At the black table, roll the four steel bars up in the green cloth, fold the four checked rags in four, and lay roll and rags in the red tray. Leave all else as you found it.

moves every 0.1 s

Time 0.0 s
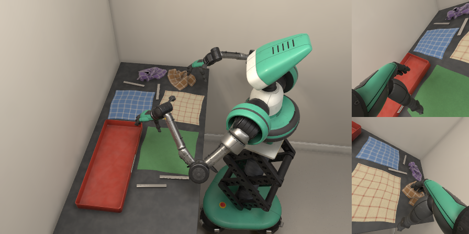C548 R527805607501600500415500553096t515488623i521606624m504606625r487607622l472604602e616790631 L461803508499600500585501447096t515512623i521394624m504394625r487393622l472396602e521806440

hold
B501499503
B502495511
B505490523
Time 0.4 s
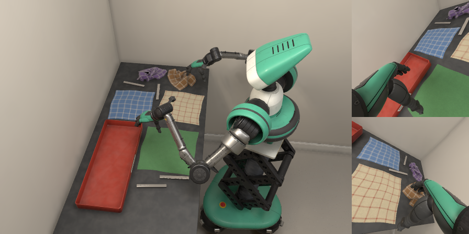C548 R525804606501600500414500551096t515488623i521606624m504606625r487607622l472604602e615790632 L461803506500600501586501449096t515512623i521394624m504394625r487393622l472396602e522806440

B507485535
B510482546
B512477557
L500500500 B515474566
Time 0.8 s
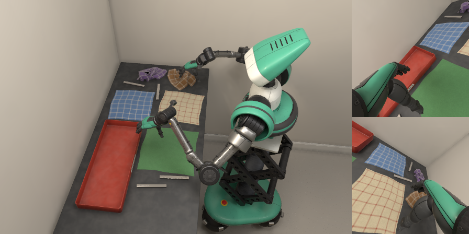C548 R514804603501600500408500539096t515488623i521606624m504606625r487607622l472604602e601790640 L464803495499600501592501461096t515512623i521394624m504394625r487393622l472396602e532806438

B516470574
R500500501 B518469579
B519467584
B520466586
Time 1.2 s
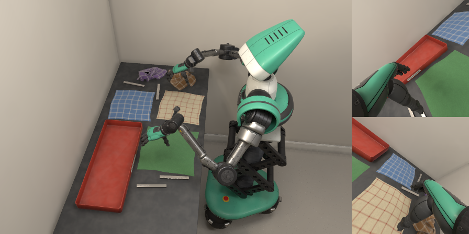C548 R496805594501600500402500518096t515488623i521606624m504606625r487607622l472604602e574790649 L471803478499600500598501482096t515512623i521394624m504394625r487393622l472396602e550806437

B519465586
B519466585
B519468582
B518470577
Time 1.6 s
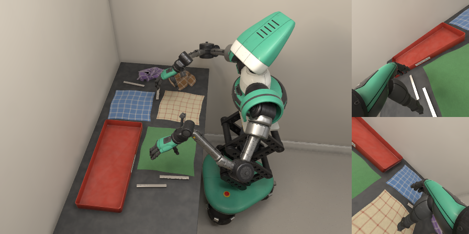C548 R480805581500600501400500495096t515488623i521606624m504606625r487607622l472604602e543790652 L483803463499600500600501505096t515512623i521394624m504394625r487393622l472396602e569806441

B515472569
B513475561
B511479552
B509483541
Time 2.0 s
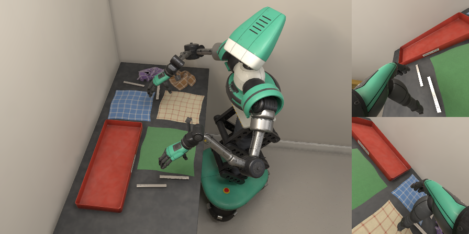C548 R471805570500600501402501479096t515488623i521606624m504606625r487607622l472604602e520790650 L493803454499600500598501521096t515512623i521394624m504394625r487393622l472396602e582806446

B506488529
B503493517
hold
hold
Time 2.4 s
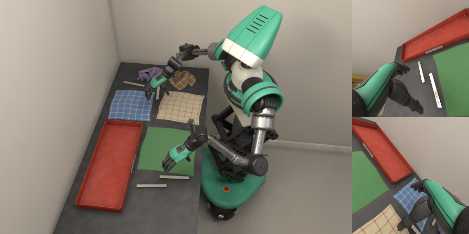C548 R469805566500600501403501475096t515488623i521606624m504606625r487607622l472604602e513790648 L496803451499600500597501525096t515512623i521394624m504394625r487393622l472396602e587806448

hold
hold
hold
hold
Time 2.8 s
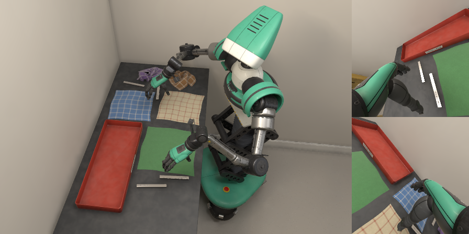C548 R469805566500600501403500475096t515488623i521606624m504606625r487607622l472604602e513790648 L496803451499600500597501525096t515512623i521394624m504394625r487393622l472396602e587806448

hold
hold
R498500503500499500500m500499500r500499500
R496502508501497501500t500502501i500498501m500497500r500497500l500498501
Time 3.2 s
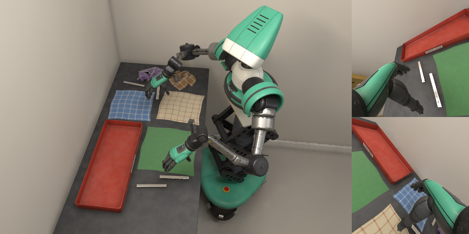C548 R469805567500600501403500474096t515488623i521606624m504606625r487606622l472604602e513789649 L496803451499600500597501525096t515512623i521394624m504394625r487393622l472396602e587806448

R492504515501494501500t500505501m500499500
R489505520501491501500t500502501m500498500l500499500
R485506526502489502500t500504501i500497501r500497500l500498501
R483506529502488503500t500510503i500494502m500497501r500495500l500497502
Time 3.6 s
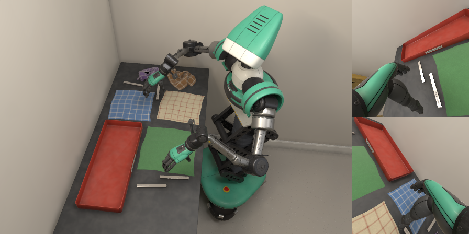C548 R464807576498600503408499462095t515493624i521602625m504603625r488602622l472601604e518788656 L496803451499600500597501525096t515512623i521394624m504394625r487393622l472396602e587806448

R482507531502488502500t500502500i500498500m500498500r500498500l500501500
R481507531502488502500t500502500i500498500m500496500r500495500l500498501
R482508531502487502500i500500499m500496499l500497502
R482508531502487503500t500501500i500499499m500495500r500495500l500495502
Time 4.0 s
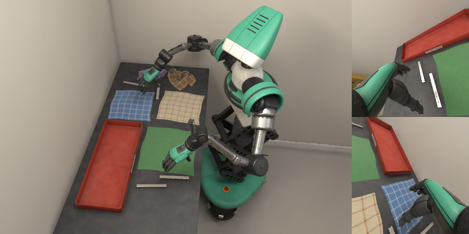C548 R457810588494600505416498446086t515496625i521595627m504598625r488596622l472599605e525785665 L496803451499600500597501525096t515512623i521394624m504394625r487393622l472396602e587806448

R482508531502487502500i500497498m500495500r500496500l500498501
R482507531502487502500t500502499m500495500r500495500l500496502
R482508531502487502500t500506499i500507498m500495500l500497501
R482507531502487503500t500504499i500513498m500495500r500495500l500495502
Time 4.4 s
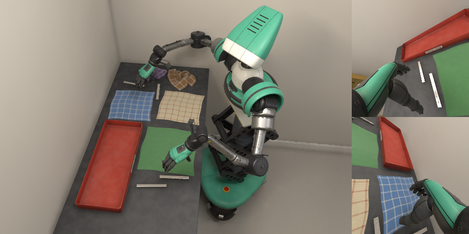C548 R449813600490599507427497432079t515501625i521598626m504592625r488591622l472592608e530782671 L496803451499600500597501525096t515512623i521394624m504394625r487393622l472396602e587806448

R482507531502488503500t500503500i500509499m500495500
R482507531502488503500t500504500m500495500r500495500l500495501
R482508531502487502500t500505500m500495500
R482508531502487502500m500495500r500495500l500496500
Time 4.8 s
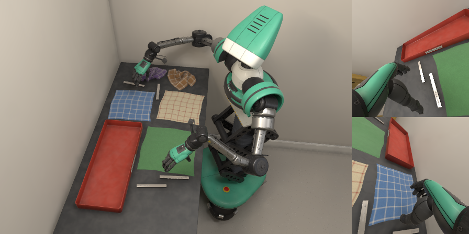C548 R442816613486599507440497420074t515506624i521604625m504586625r488585622l472586609e532781672 L496803451499600500597501525096t515512623i521394624m504394625r487393622l472396602e587806448

R482508531503487502500t500504500m500495500
R482508531503487503500t500504500m500495500r500495500l500496500
R481507531503487503500t500504500m500496500
R482507531502487503500t500504500m500495500r500495500l500496500
